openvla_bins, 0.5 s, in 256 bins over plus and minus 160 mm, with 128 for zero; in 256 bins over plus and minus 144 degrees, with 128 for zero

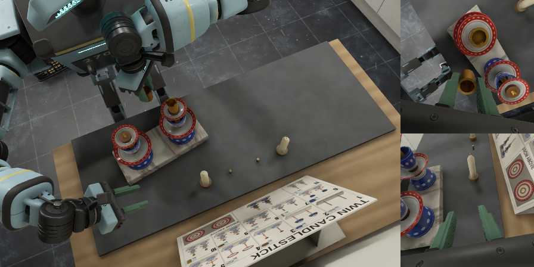R -160 164 809, 70 -11 71, 53 74 -41, 39. L -142 -109 822, 9 43 90, -30 87 -39, 28. Base. Camera 916, -8 -43 -90

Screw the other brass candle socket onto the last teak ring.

128 128 128 128 128 128 90 72 187 106 128 128 128 0 128 128 128
